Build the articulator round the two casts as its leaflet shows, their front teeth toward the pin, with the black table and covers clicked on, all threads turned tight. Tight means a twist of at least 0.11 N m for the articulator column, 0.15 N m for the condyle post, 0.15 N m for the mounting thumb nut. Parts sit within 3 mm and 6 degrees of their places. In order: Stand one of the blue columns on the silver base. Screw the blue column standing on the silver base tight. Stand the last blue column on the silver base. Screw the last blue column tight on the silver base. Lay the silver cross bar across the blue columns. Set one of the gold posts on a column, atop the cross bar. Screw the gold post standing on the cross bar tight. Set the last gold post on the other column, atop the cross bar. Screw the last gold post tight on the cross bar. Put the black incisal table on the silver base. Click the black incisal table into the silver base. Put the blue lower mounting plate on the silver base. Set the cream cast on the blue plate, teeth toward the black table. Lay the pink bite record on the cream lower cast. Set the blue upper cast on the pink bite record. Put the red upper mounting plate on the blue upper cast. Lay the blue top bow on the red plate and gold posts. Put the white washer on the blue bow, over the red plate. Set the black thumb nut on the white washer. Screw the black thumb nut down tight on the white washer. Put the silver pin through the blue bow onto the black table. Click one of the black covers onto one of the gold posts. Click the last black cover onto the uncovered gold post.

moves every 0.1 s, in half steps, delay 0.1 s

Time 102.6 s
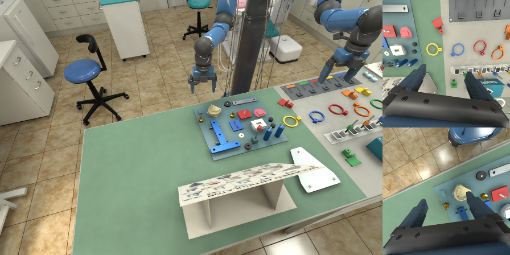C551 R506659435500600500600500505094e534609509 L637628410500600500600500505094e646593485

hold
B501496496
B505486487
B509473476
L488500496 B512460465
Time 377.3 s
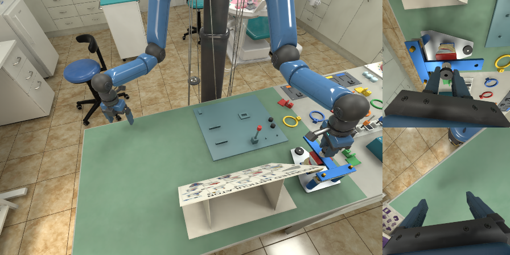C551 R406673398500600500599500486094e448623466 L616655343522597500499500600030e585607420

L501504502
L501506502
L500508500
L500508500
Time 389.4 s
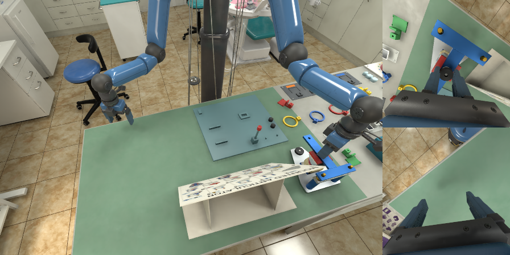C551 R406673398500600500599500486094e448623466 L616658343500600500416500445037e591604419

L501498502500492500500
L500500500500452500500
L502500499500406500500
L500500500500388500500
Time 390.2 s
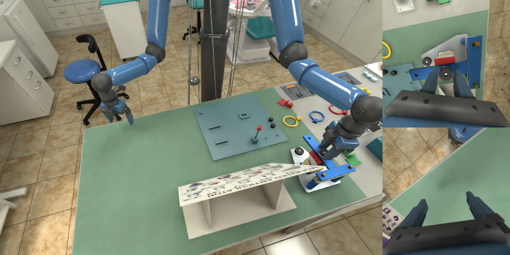C551 R406673398500600500599500486094e448623466 L616658343500600500515500401037e591604419

L501500502500384500500
L500500500500384500500
L500500500500386500500
L498500501500386500500
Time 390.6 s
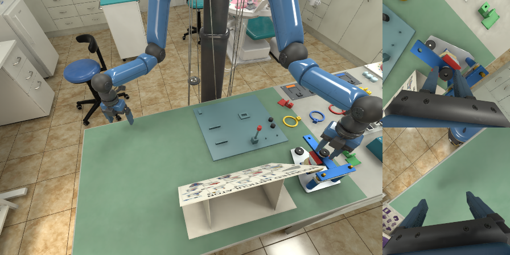C551 R406673398500600500599500486094e448623466 L616658343500600500586500449037e591604419

L498500501500384500500
L500498500500386500500
L500498500500386500500
L501500502500384500500
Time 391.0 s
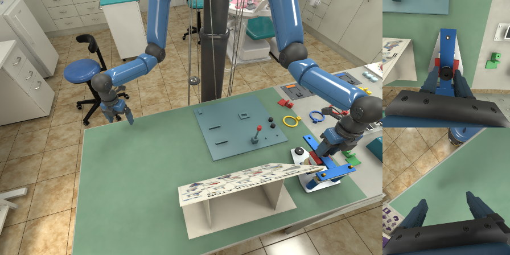C551 R406673398500600500599500486094e448623466 L616658343500600500597500524037e591604419

L501500502500386500500
L500500500500386500500
L500500500500386500500
L500498500498384501500
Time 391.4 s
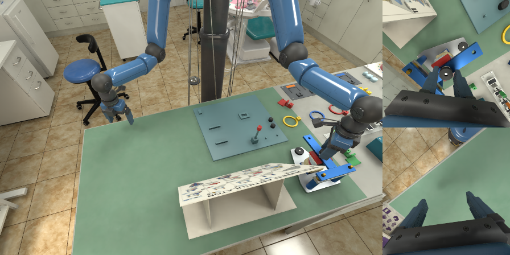C551 R406673398500600500599500486094e448623466 L616658343500600500533500594037e591604419

L500498500498384501500
L500500500500386500500
L500500500500386500500
L500500500500386500500
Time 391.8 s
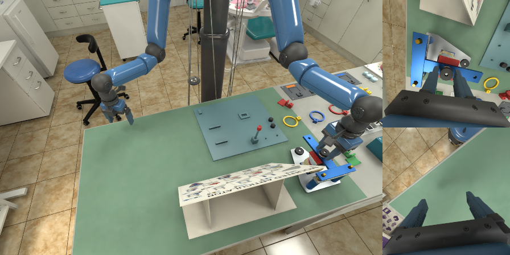C551 R406673398500600500599500486094e448623466 L616658343500600500447500585037e591604419

L499500503500386500500
L500498500500384500500
L500498500500392500490
L500498500500434500500
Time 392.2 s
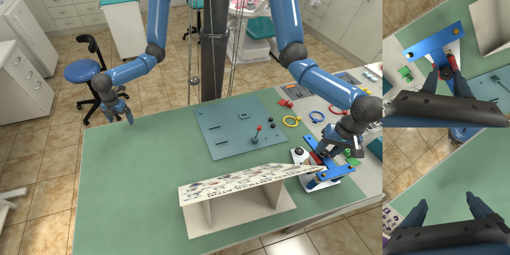C551 R406673398500600500599500486094e448623466 L616658343500600500401500514037e591604419

hold
hold
L500500500500500500500
hold
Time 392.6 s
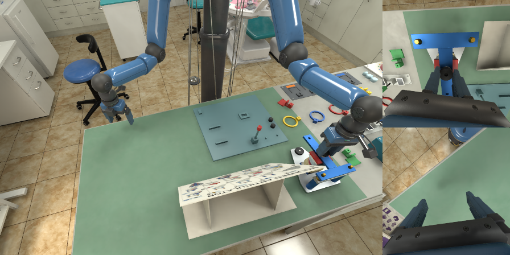C551 R406673398500600500599500486094e448623466 L616658343500600500400500495031e591604419

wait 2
L500504500500550500500
L500506500500598500500
L501506502500614500500
L501506502500616500500
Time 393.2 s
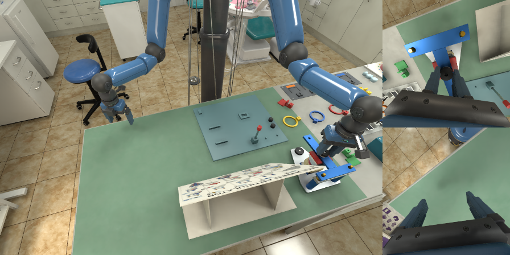C551 R406673399500600500599500486094e448623466 L616658343500600500409500541031e591604419

L500506500500616500500
L500506500500616500500
L500506500500616500500
L500506500500616500500
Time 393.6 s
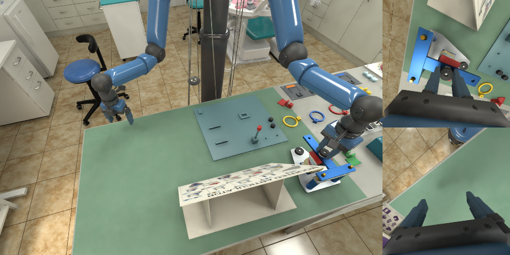C551 R406673399500600500599500486094e448623466 L616658343500600499474501597031e591604419

L500506500502616499500
L500506500502616499500
L500506500500616500500
L500506500500616500500
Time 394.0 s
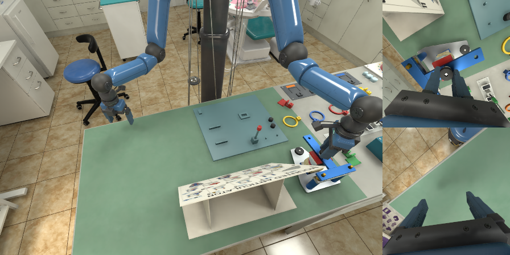C551 R406673399500600500599500486094e448623466 L616658343500600500549500587031e591604419

L500506500500618500500
L500506500500618500500
L500506500500616500500
L500506500502616499500
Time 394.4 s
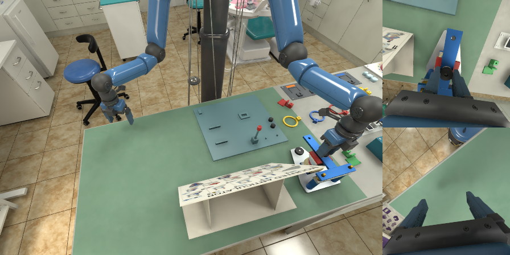C551 R406673399500600500599500486094e448623466 L616658343500600499600500506031e591604419

L500506500502616499500
L500506500500616500500
L500506500500616500500
L500506500500616500500
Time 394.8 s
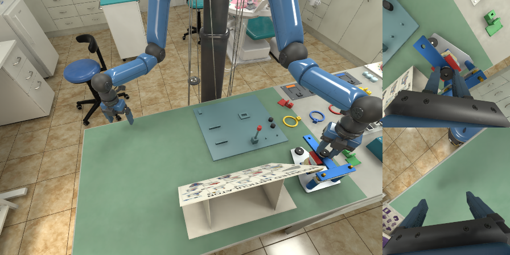C551 R406673399500600500599500486094e448623466 L616658343500600500568500427031e591604419

L500506500500616500500
L500506500500616500500
L500506500500616500500
L500506500500616500500
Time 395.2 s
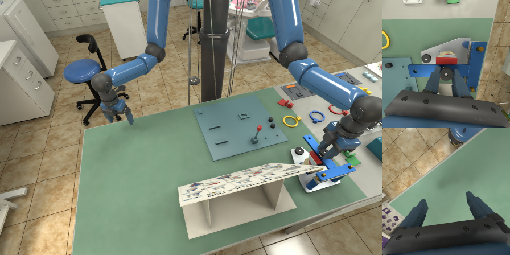C551 R406673399500600500599500486094e448623466 L616658343500600500486500401031e591604419

L500502500500616500500
L500500500500608500510
L500500500500568500507
hold
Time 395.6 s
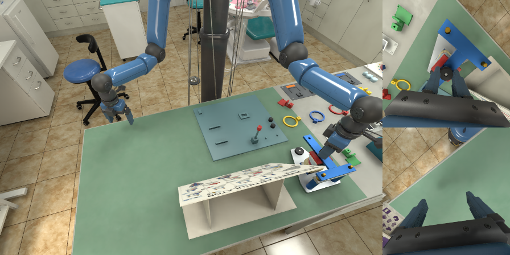C551 R406673398500600500599500486094e448623466 L616658343500600500422500437030e591604419

hold
L501500502500500500500
hold
L500500500500492500500
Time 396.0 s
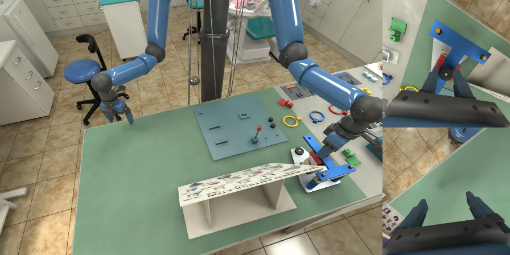C551 R406673398500600500599500486094e448623466 L616659343500600500416500446037e591604419

L500498500500450500500
L500498500500408500500
L500500500500390500500
L498500501500386500500
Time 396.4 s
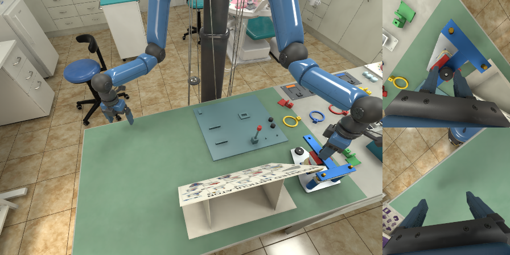C551 R406673398500600500599500486094e448623466 L616658343500600500451500413037e591604419

L498498501500384500500
L500500500500384500500
L500500500500384500500
L500498500500386500500
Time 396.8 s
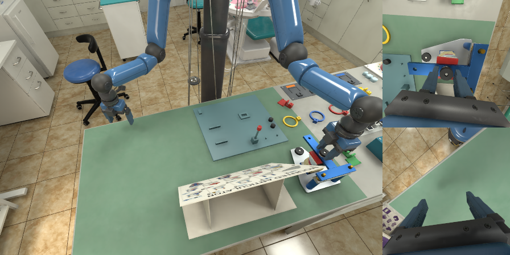C551 R406673398500600500599500486094e448623466 L616659343500600500537500407037e591604419

L501498502500386500500
L501500502500386500500
L500500500500384500500
L500500500500384500500
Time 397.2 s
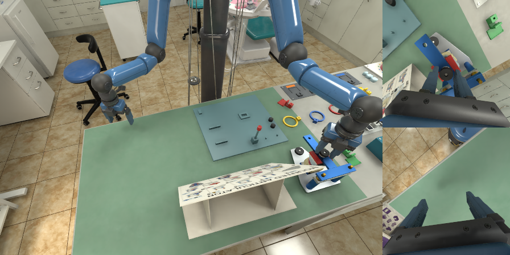C551 R406673398500600500599500486094e448623466 L616659343500600500595500469037e591604419

L500500500500386500500
L500500500500386500500
L500498500500384500500
L500498500498392501490
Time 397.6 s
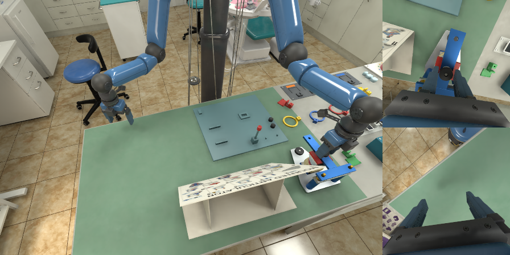C551 R406673398500600500599500486094e448623466 L616659343501600500584499554037e591604419

L498500501498434501500
L499500503
hold
L500500500500508500500
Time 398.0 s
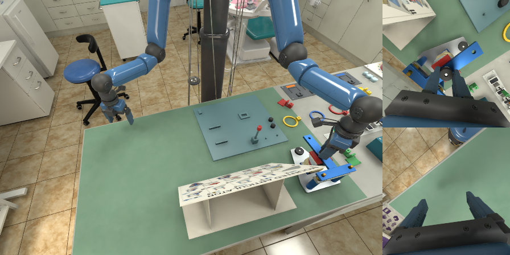C551 R406673398500600500599500486094e448623466 L616659343500600500556500583031e591605419

L500502500500546500500
L500504500500586500496
L500504500500602500500
L500504500500606500500
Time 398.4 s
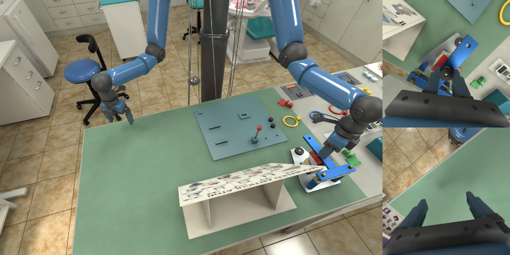C551 R406673399500600500599500486094e448623466 L616659343500600500586500551031e591604419

L500504500500608500500
L500504500500608500500
L500504500500608500500
L500504500500606500500
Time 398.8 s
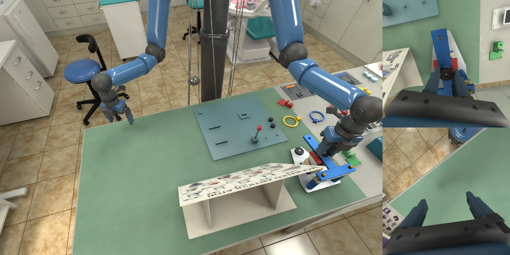C551 R406673399500600500599500486094e448623466 L616659343500600500596500471031e591604419

L500504500500606500500
L500506500500608500500
L500506500499608498500
L500506500499608498500
